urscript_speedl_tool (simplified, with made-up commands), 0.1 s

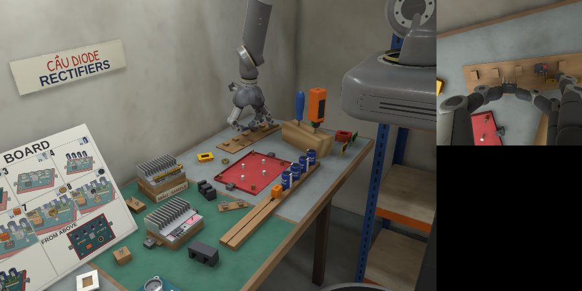R 71 516 1172, -7 99 10, 82 0 57, 22, tips 0 -24 158, 30 100 174, 0 21 160, -30 101 174. Base. Camera 570, -3 44 90, 100 7 0

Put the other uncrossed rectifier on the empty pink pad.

speedl(in_tool([-0.105, -0.025, -0.115, 0.06, -0.01, -0.55]), a=5)
rq_move(242)
set_thumb([0.000, 0.000, 0.000])
set_index([0.000, 0.000, 0.000])
set_middle([0.000, 0.000, 0.000])
set_ring([0.000, 0.000, 0.000])
set_base([0.000, 0.000, 0.00])
